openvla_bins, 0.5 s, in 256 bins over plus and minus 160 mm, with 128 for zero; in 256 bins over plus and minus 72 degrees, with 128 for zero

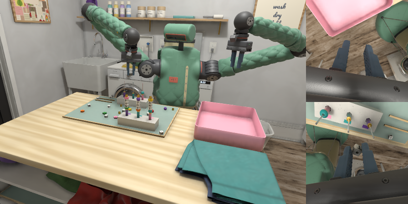R -130 -170 1146, -8 86 51, -98 3 -20, 19. L 424 -189 1003, -3 93 36, -52 -32 79, 27. Camera 1322, 3 -93 -36

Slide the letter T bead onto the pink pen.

181 147 104 129 108 120 31 130 128 128 128 128 128 63
